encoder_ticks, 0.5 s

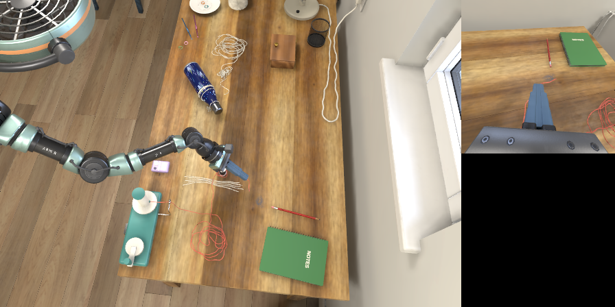R joints -28 51 -63 58 5 -58 -121, 502 515 834, 63 37 -68, 50 -87 0, 0. Torso joints 589. Camera 839 192 1954, -35 27 -90, 63 78 -1
1725,2628,1336,2705,2101,1383,674,0,589

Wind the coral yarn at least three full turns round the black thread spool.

2036,2422,1225,3056,2011,1299,573,1,589
